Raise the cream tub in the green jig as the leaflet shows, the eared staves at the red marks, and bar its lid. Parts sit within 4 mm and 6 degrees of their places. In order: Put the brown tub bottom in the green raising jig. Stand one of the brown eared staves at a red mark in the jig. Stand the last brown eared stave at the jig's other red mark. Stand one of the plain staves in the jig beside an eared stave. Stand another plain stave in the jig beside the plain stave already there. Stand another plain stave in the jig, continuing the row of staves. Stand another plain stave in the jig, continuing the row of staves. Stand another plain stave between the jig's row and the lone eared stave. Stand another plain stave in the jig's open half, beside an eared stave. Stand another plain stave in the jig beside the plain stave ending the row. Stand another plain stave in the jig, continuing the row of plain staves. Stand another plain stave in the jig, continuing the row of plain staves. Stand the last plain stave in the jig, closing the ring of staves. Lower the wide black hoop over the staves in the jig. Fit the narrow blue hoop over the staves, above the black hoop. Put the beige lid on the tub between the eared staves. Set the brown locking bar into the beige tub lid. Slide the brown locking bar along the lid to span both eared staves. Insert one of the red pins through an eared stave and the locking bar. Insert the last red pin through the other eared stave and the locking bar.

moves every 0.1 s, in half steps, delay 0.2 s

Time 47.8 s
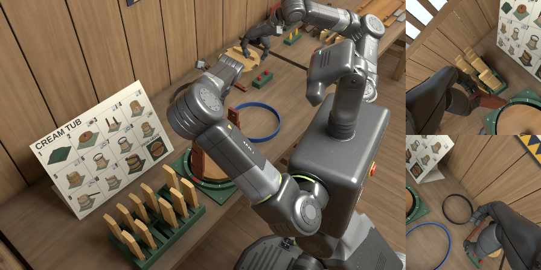C548 R536706535500600500408500538040t515520624i524574626m506574625r490540566l478539559e629689540 L486717454497600496572505570006t515462623i524441625m507441625r490458556l478458551e489642401

hold
hold
hold
L502510500500502502500
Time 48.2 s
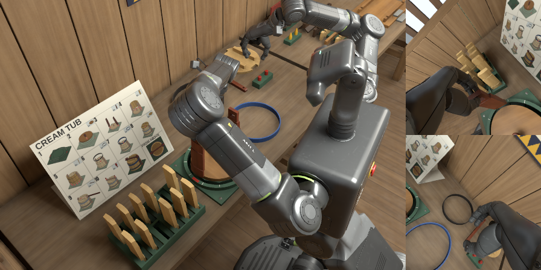C548 R536706534500600500407500538040t515520624i524574626m506574625r490540566l478539559e629689540 L486718456497600497567504574006t515462623i524441625m507441625r490458556l478458551e489644405

L504524502498504504500
L504532502
L502528500
L502518498
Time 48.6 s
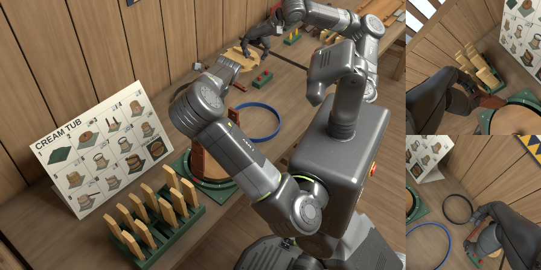C548 R536706535500600500408500538040t515520624i524574626m506574625r490540566l478539559e629689540 L486721456496600496568506573006t515462623i524441625m507441625r490458556l478458551e489645406

hold
hold
hold
L500510498500500498500
